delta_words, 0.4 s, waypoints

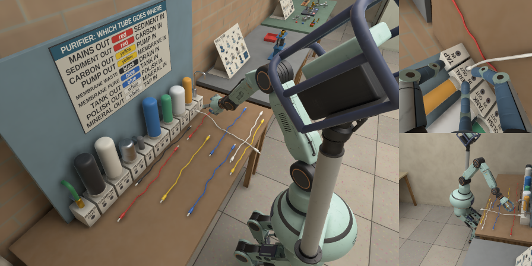R 58 862 1153, -44 63 64, -37 52 -77, 47, tips 0 -52 146, 18 11 146, -18 10 146. Base. Camera 1766, 0 68 73, 100 0 0

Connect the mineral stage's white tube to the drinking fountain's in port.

R right 10 up 10 near 6 tipnear 15 cw 19 tipleft 1 open 1t500499500i499499500m500501501 B500500500
